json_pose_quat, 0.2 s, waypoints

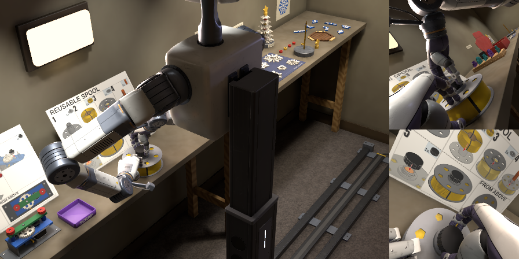R 402 8 81, 0 1 -100, 98 -18 0, 45, tips 15 17 125, 24 77 125, 6 76 125, -10 43 56, -22 41 51. L 352 83 46, 38 -56 -74, -41 61 -68, 31, tips 15 -24 124, 24 -70 126, 6 -71 126, -10 -40 66, -22 -39 60. Base. Camera -823 1100 1199, 55 -64 -54, -77 -63 -4
{"right": {"position": [0.402, 0.008, 0.081], "rotation": [0.004, -0.768, -0.640, -0.001], "gripper": 0.045, "thumb": [0.015, 0.017, 0.125], "index": [0.024, 0.077, 0.125], "middle": [0.006, 0.076, 0.125], "ring": [-0.010, 0.043, 0.056], "little": [-0.022, 0.041, 0.051]}, "left": {"position": [0.352, 0.083, 0.046], "rotation": [0.105, -0.271, 0.891, -0.348], "gripper": 0.031, "thumb": [0.015, -0.024, 0.124], "index": [0.024, -0.070, 0.126], "middle": [0.006, -0.071, 0.126], "ring": [-0.010, -0.040, 0.066], "little": [-0.022, -0.039, 0.060]}, "base": [0.000, 0.000, 0.000]}

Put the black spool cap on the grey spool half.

{"right": {"position": [0.403, 0.009, 0.080], "rotation": [-0.002, -0.793, -0.609, -0.001], "gripper": 0.030, "thumb": [0.019, 0.040, 0.120], "index": [0.023, 0.065, 0.123], "middle": [0.006, 0.066, 0.122], "ring": [-0.011, 0.042, 0.056], "little": [-0.021, 0.041, 0.051]}, "left": {"position": [0.352, 0.084, 0.042], "rotation": [0.102, -0.272, 0.893, -0.343], "gripper": 0.029, "thumb": [0.015, -0.023, 0.125], "index": [0.024, -0.070, 0.125], "middle": [0.006, -0.065, 0.125]}}
